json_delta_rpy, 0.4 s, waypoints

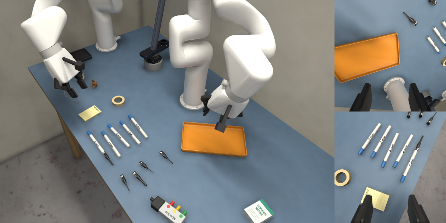R 494 94 1002, -14 46 -88, 95 32 1, 50. L 258 568 1037, -5 -39 -92, 49 -81 31, 53. Camera 846 886 1702, -52 -47 -72, -69 72 2

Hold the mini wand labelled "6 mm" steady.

{"right": {"position": {"x": 14.0, "y": 18.2, "z": -35.0}, "rotation": {"roll": 8.9, "pitch": 3.0, "yaw": -7.7}, "grip": 0.36}, "left": {"position": {"x": 72.3, "y": -57.7, "z": -28.3}, "rotation": {"roll": -6.3, "pitch": -13.9, "yaw": -25.5}, "grip": 0.44}}
